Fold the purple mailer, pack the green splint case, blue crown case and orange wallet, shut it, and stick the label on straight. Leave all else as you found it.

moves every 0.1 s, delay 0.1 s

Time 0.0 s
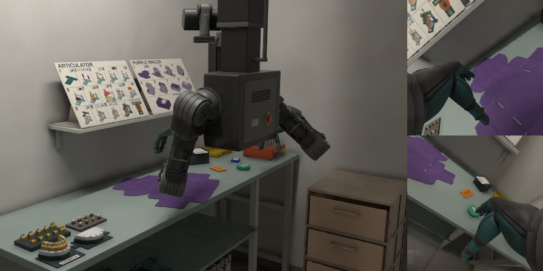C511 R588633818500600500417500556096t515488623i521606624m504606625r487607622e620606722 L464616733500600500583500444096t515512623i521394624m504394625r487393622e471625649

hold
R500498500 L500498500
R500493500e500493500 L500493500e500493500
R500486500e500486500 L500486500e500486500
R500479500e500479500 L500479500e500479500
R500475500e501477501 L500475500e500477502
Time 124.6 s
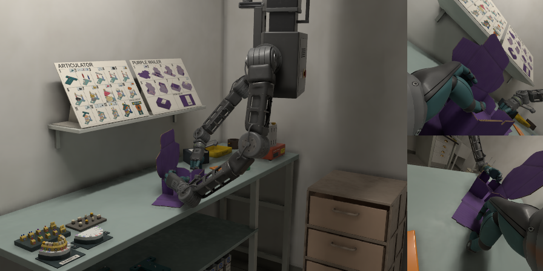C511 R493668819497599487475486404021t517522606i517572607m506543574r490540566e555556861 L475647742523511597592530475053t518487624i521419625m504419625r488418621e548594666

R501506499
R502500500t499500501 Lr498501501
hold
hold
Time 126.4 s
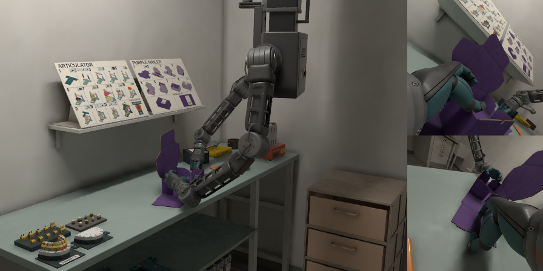C511 R493668817497599486474486405021t516521607i517572607m506543574r490540566e555557860 L475647742523511597592531475052t518487625i521419625m504419625r487418621e548594666

L505508498
R501500498
R501499497t500501499
R501496496 Lt491506499
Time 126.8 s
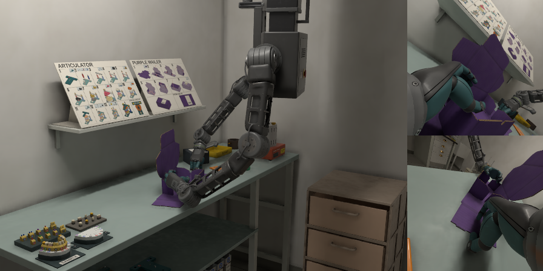C511 R492668816497599486474486405022t517521607i517572607m506543574r490540566e555557860 L475647742523511597592530475052t518486624i521419625m504419625r487418622e548594666

R501491495t500502499 Lr499501500
R501486494
R500483492
R500483490 Lr499501499
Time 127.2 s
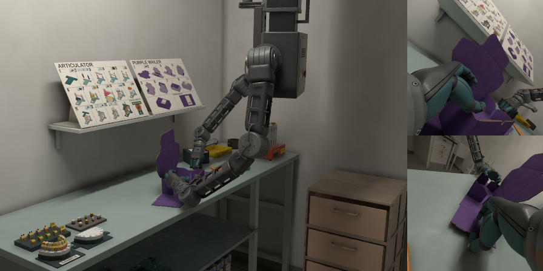C511 R492665816496599487474486404022t517520607i517572607m506543574r490540566e555554862 L475647742523511597592530475053t518487624i521419625m504419625r487418622e548594666

R500483487t500504498
R499484485
R499487485
R500491489t500505498 Lt491505500
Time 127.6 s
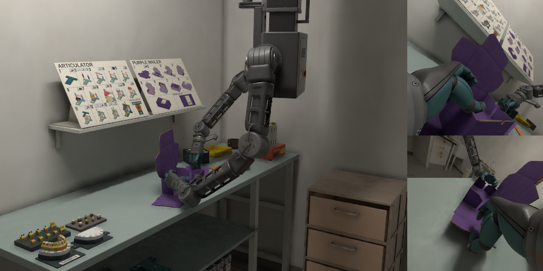C511 R491657813496599487474486405022t517520606i517572607m506543574r490540566e555549865 L475647742523511597592530475053t518487624i521419625m504419625r488418621e548594666

R503497501497500500500 Lr498501501
R505505515495500501500t500504499
R507518524494500501500t500500501
R506526521494500502500t500498501
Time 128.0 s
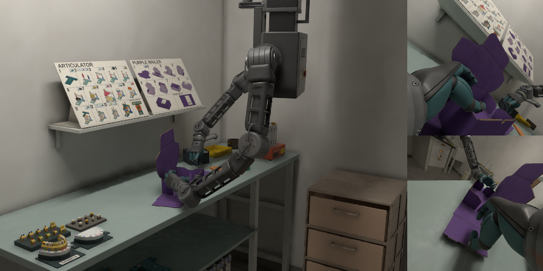C511 R492656815495598482474482405018t517525605i517572607m506543574r490540566e556549866 L475647741523511597592530475054t518488625i521419625m504419625r488418622e548594666

R504529508495500501500t500497501
R502524498497500501500t500498501
R499514492 Lt491504498
R499506491
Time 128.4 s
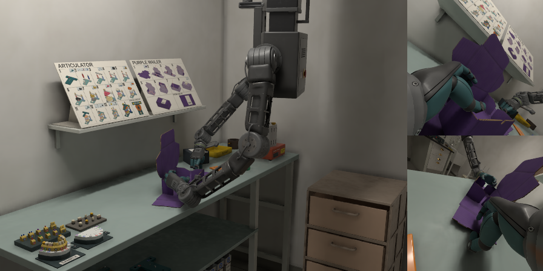C511 R492666817494597476475476406020t517522606i517572607m506543574r490540566e557559860 L475647742523511597592530475054t518488625i521419625m504419625r487418622e548594666

R498500489500500500500 Lr498502500
R499498487
R500492489
R501484496
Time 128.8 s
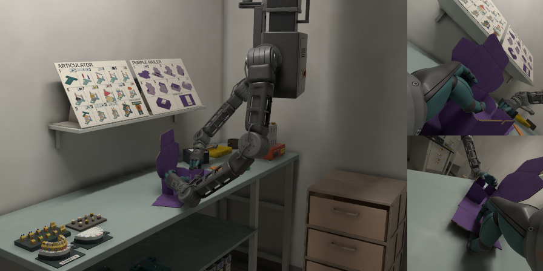C511 R491666813494597476475475406021t517522607i517572607m506543574r490540566e556560859 L475647742523511597592530475053t518487624i521419625m504419625r487419622e548594666

R500473496502500499500 Lt491506499r499501500
R499466489503500499500
R496461478503500499500
R494461471500500500500
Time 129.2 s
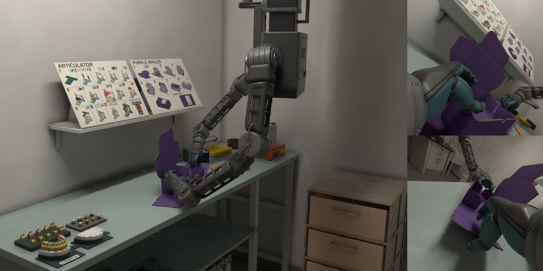C511 R490655810494598479474478406021t517522607i517572607m506543574r490540566e556553864 L475647741523511597592530475054t518488624i521419625m504419625r487419622e548594666

R493464466496500501500
R493470465492500502500 Lt491504499
R492475463486500503500
R492479462483500504500 Lt492503500r499501500
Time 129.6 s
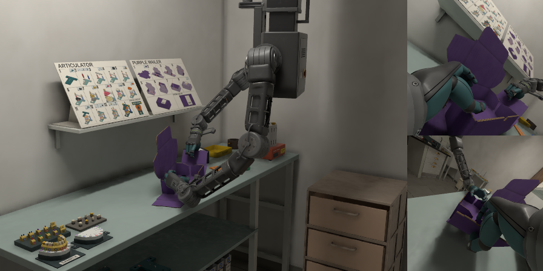C511 R486641796492596473475472407021t517522607i517572607m506543574r490540566e554546867 L475647741523511597592530475054t518488624i521419625m504419625r487419622e548594665

R492485464482500504500
R493490466485500504500
R493497467489500503500r500499500
R494499473493501502500t500502498
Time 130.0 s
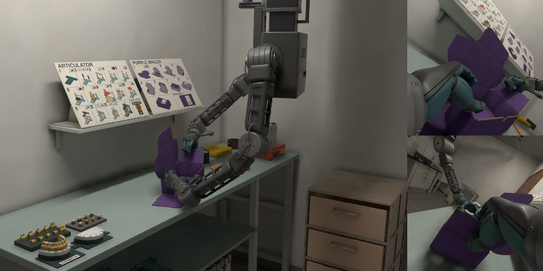C511 R482635781487587453477451416023t517520607i517572607m506543574r490541566e555554863 L475647741523511597592530475054t518488625i521419625m504419625r488418622e548594665

R501495496496505500500t499504498r500498500
R507489520499509500500t499506497
R511485540501512499500t499506497 L506507501r498502500
R511485542501511499500r500498500 L506507503t493502499
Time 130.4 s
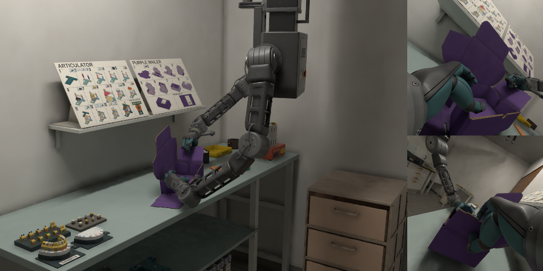C511 R482633781484586451473448419023t517520607i517572607m506543574r490541566e558555863 L475647741522512597592531475054t517488625i521419625m504419625r488418621e548594665

R507490526501507499500t500505498
R504497510 Lt498498500i500502500m500501500r499501500
R501500500t500500501r500501500 Lt499492499i500504500m500503500
Rt500498502 Lt499492499i500505500
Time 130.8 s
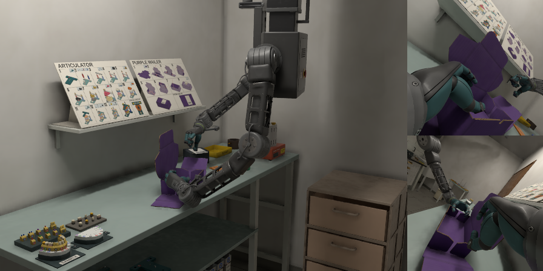C511 R484628792480587454464450421018t516525604i517572607m506543574r490539566e566550870 L475647742523511597592530475052t517487625i521420625m504419625r488418621e548594666

Rt500497502 Lt498495499i500502500r499500500
L503507500t497501500i500499500m500499500
Lt497504500
R500501501 L503508500i500498500
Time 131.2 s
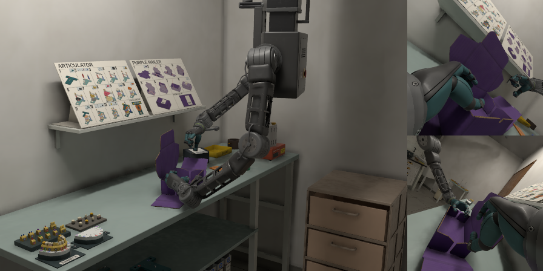C511 R484628792480587454464450421020t516522607i517572607m506543574r490540566e566550870 L475647742522511597592531475043t519480624i521423625m504421625r489417621e548594666

Lt496505500i500498500
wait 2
Lt495504500
L504508499m500499500
L504509499i500499500
